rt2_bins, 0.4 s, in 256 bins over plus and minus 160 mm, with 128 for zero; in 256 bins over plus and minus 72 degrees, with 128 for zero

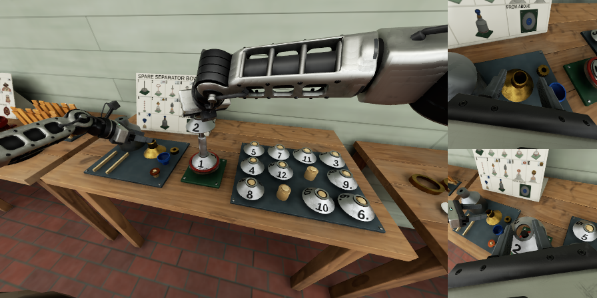R 508 187 247, 62 45 -64, 58 -81 0, 37. L 544 458 92, 67 -35 -65, -46 -89 1, 60. Camera 123 20 443, 75 18 -63, 23 -97 0

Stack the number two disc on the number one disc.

0 128 128 88 128 128 128 255 128 128 128 128 128 128 117
